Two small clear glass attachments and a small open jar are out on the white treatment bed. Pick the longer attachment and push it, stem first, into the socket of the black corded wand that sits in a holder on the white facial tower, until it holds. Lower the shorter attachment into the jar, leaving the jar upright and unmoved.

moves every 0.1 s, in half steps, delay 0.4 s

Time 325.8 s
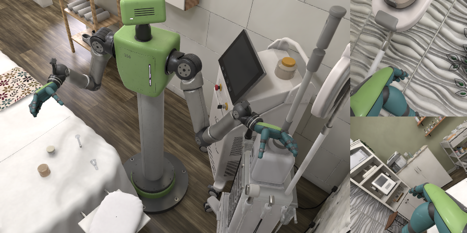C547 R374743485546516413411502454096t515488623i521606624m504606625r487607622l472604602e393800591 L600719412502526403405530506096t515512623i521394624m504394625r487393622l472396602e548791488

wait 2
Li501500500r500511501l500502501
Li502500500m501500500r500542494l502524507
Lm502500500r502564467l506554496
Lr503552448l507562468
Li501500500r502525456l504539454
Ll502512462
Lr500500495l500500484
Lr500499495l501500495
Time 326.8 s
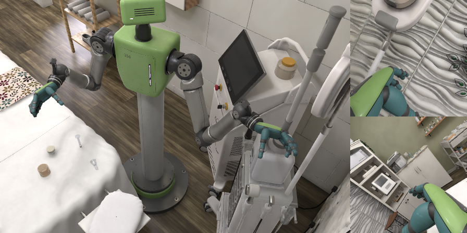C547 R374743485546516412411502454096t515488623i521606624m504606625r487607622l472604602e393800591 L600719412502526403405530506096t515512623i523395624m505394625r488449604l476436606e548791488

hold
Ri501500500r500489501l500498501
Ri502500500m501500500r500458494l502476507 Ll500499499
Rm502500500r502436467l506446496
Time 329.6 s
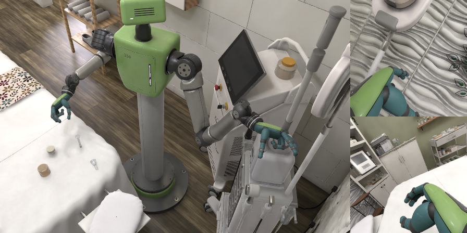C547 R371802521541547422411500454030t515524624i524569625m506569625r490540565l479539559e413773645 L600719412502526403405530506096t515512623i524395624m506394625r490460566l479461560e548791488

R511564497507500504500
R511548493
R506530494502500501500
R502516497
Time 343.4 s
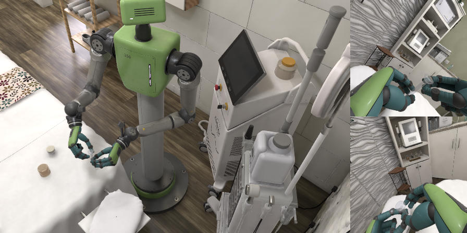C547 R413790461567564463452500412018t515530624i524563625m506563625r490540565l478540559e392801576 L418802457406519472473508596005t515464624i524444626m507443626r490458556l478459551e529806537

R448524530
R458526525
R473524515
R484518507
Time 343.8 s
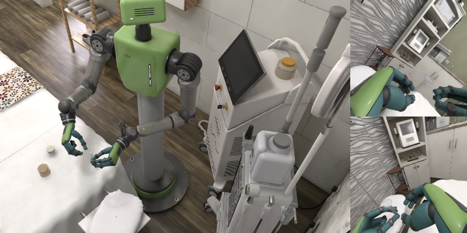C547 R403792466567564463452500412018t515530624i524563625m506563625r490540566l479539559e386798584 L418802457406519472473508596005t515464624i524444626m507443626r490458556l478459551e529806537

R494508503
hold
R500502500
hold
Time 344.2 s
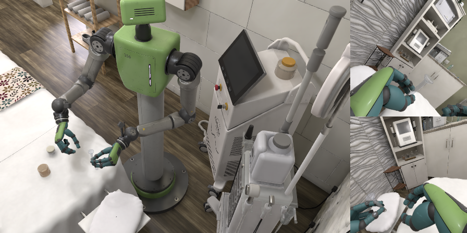C547 R395797471568564463452500412018t515530624i524563625m506563625r490540566l479539560e384796590 L418802457406519472473508596005t515464624i524444626m507443626r490458556l478459551e529806537

hold
hold
Rt500499501i500502501m500499500
Rt499490502i499512503m499493496
Rt500475502i498526502m499482477
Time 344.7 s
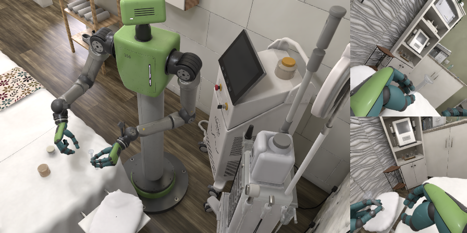C547 R394798471567564463452500412018t515530624i524563625m506563625r490540566l479539560e384796591 L418802457406519472473508596005t515464624i524444626m507443626r490458556l478459551e529806537

Rt500465499i495533499m500481460
Rt501467497i496530496m501491461
Ri494518496m501498477
Rm500499490 Lt502488496i499505498m499505497r500499499l500499500
Rm500499494
hold
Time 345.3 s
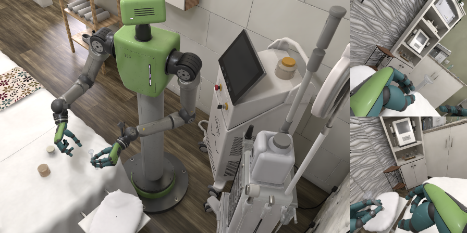C547 R394798471567564463452500412050t515503626i520593627m506543593r490540566l479539560e384796591 L418802457406519472473508596005t515464624i524444626m507443626r490458556l478459551e529806537

Rt499501500i499495501
Rt499506501i499488501 L507498495506494501500
Rt500511501i500484501 L518496489514488503500
Rt500515501i500486501 L534494480515482502500e512500491
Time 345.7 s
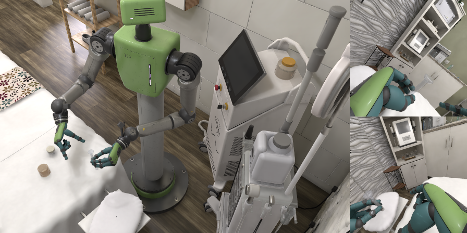C547 R394798471567564463452500412071t515488623i516605624m506543577r490540566l479539560e384796590 L418802457406519472473508596005t515464624i524444626m506443625r490457556l478458551e529806537

Rt500513500i500487500 L549492471508478498500e523500481
Rt500512500i500494500 L565488463505472496500e528500475
Rt500511500i500496500 L576486460503466495500e527498476
Rt500506500i500497500 L586484459504462493500e528498475
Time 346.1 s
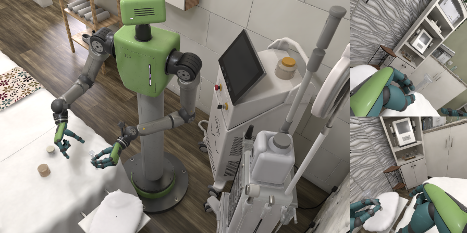C547 R394798471567564463452500412056t515496624i515591625m506543575r490540566l479539560e384796590 L421801456408519467467502594005t515464624i524444626m506443625r490457556l478458551e529806537

Rt500504500 L586484462504462493500e529496470
Rt500501500i500497500 L589484466506462494500e523496481
Rt500499500i500499500 L587486469505462496500e521496480
Rt500501500i500498500 L589486473505462496500e516496484
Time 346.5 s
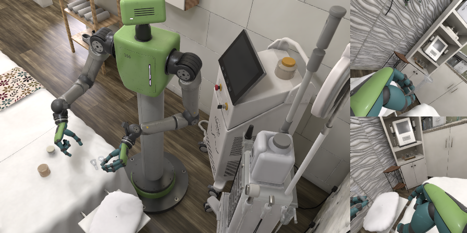C547 R394798471567564463452500412036t515511624i515582625m506543575r490540566l479539560e384796591 L436799447418524448446500584005t515464624i524444626m506443625r490457556l478458551e536805532

Rt500506500i500494500m500500498r500500499l500501499 L587486476505462496500e504500500
Rt500501500i500501500m500501500r500500501l500501500 L591486483506462497500e495502513
Ri500502500r500500501 L591486485506460497500e496500507
Rt500498500m500500501r500500501 L589486489506462497500e505498491
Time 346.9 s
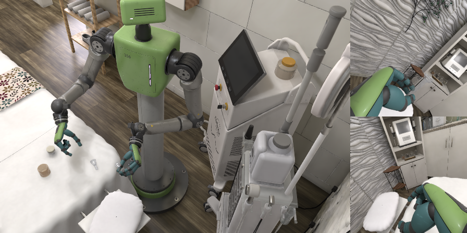C547 R394798471567564463452500412033t515513624i515579625m506543575r490540566l479539560e384796591 L457795439437529428425500566005t515464624i524444626m506443625r490457556l478458551e541804527

Rl500499500 L588486491506462497500e507498488
L588486495506462497500e499500497
L588486500505462499500e494502506
L592486504505460499500t501488496m500504499e492502509
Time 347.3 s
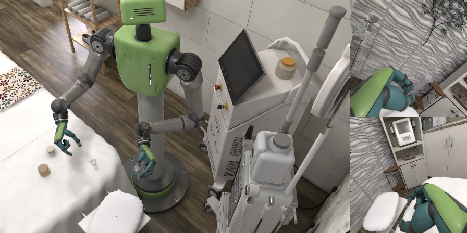C547 R394798471567564463452500412031t515515624i515578625m506544574r490540566l479540560e384796590 L475793435457534416411499545005t515464624i524444626m506443625r490457556l478458551e541804529

L590486508505460499500e492502509
L590488512505462499500e495502509
L591488518504462500500e497500510
L591486522503460499500e487502518
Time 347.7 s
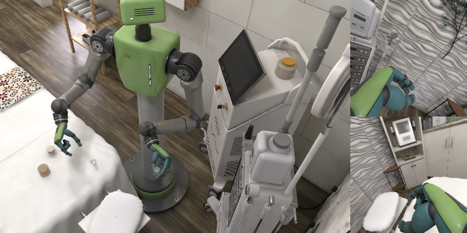C547 R394798471567564463452500412032t515514624i515579625m506543575r490540567l478539560e384796591 L496790434483538409402499518005t515464624i524444626m506443625r490457556l478458551e542804528

L589488526503460499500e485502519
L591488531502462501500e494500515
L593488535502462501500e503498511
L589488542502460501500e505498512
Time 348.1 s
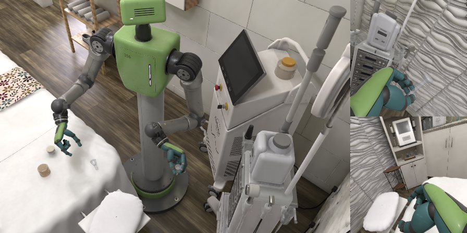C547 R394798471567564463452500412032t515514624i515579625m506543574r490540567l478539560e384796591 L520787437513542410401500486005t515463624i524444626m506443626r490457556l478458551e541804532

L591488547500460500500e485502526
L588488552498462499500e477502535
L584488559499462497500e482500536
L583490564499464497500e473498540
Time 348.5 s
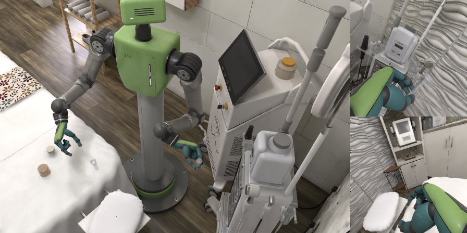C547 R394798471567564463452500412032t515514624i515579625m506543574r490540567l478539560e384796591 L541784445537544418409500458005t515463624i524444626m506443626r490457556l478458551e541804535

L580492569498464496500e482496540
L575492575496466495500e490494542
L571492577494468494500e493492544
L564494581495468493500e498488547
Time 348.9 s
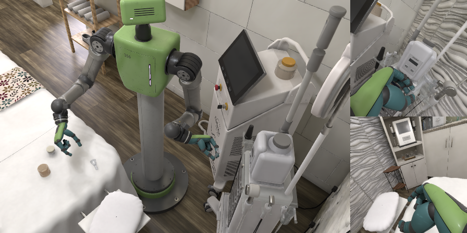C547 R394798471567564463452500412032t515514624i515579625m506543574r490540567l478539560e384796591 L560782458559543432425500434005t515463624i524444626m506443626r490457556l478458551e536804543

L560496585495470493500e516484553
L553496588495472493500e526478559
L549496592496472491500e532470565
L543498594497474489500e527464570
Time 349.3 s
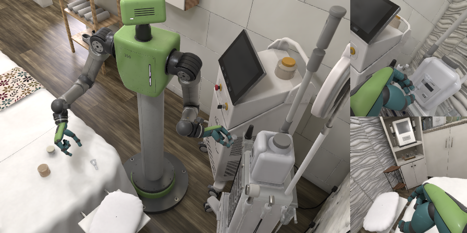C547 R394798471567564463452500412032t515514624i515579625m506543574r490540567l478539560e384796591 L577780475576539448443500418005t515463624i524444626m506443626r490457556l478458551e535802554

L539498596497474489500e510460575
L529500590496476491500e496464567
L520500574498482492500e492468555
L513502554500486493500m500505497e491474541
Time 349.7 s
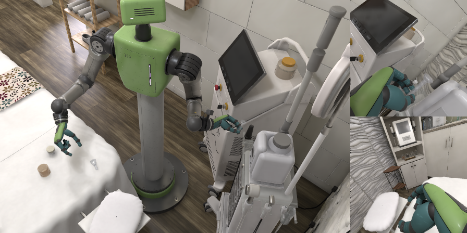C547 R394798471568564463452500412032t515514624i515579625m506543574r490540567l478539560e384796590 L589779495588532464462500408005t515463624i524444626m506443626r490457556l478458551e541796568

L509502537499490495500e492484526
L504500521e497490514
L500500507500498500500
hold
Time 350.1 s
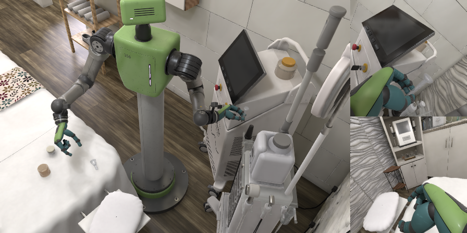C547 R394798471567564463452500412032t515514624i515579625m506543574r490540567l478539560e384796590 L596778514594524477476500403005t515463624i524444626m506443626r490457556l478458551e540788581

hold
L507502492
L513506485
L521512475501500498500e525510477
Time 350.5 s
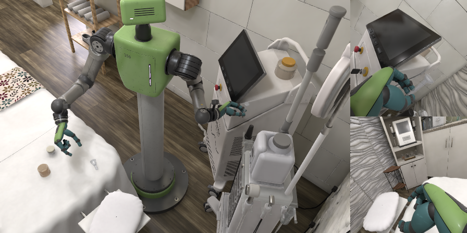C547 R394798471567564463452500412032t515514624i515579625m506543574r490540567l478539560e384796591 L596778518595522481480500402005t515463624i524444626m507443625r490457556l478458551e539787583

L527514469500500496500e532510472
L531518474e525510477
L528520479501500498500
L523518488501500498500
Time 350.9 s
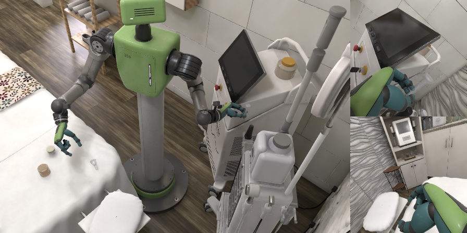C547 R394798471567564463452500412032t515514624i515579625m506543574r490540567l478539560e384796590 L598779516596522481480500402005t515463624i524444626m507443625r490457556l478458551e540788581

L517516494501500498500
L512512500
L507508500
hold
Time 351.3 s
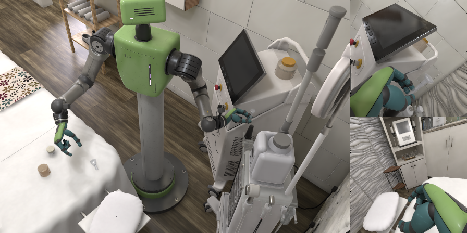C547 R394798471567564463452500412032t515514624i515579625m506543574r490540567l478539560e384796590 L605783511596520481480501402005t515463624i524444626m507443625r490457556l478458551e545790576

hold
hold
L502500501
hold
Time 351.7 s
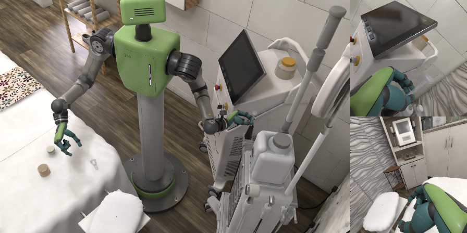C547 R394798471567564463452500412032t515514624i515579625m506543574r490540567l478539560e384796590 L607785511596519481480502402005t515463624i524444626m507443625r490457556l478458551e546791576

L502502501
L504506500
L504506500
L504506500
L500500500
hold
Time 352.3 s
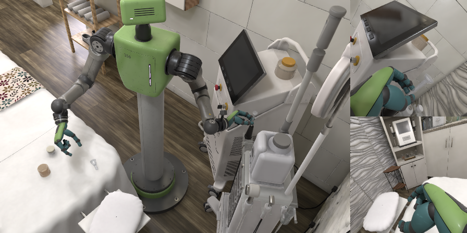C547 R394798471567564463452500412032t515514624i515579625m506543574r490540567l478539560e384796590 L608786511596519481480502402005t515463624i524444626m507443625r490457556l478458551e545790576

hold
hold
hold
hold
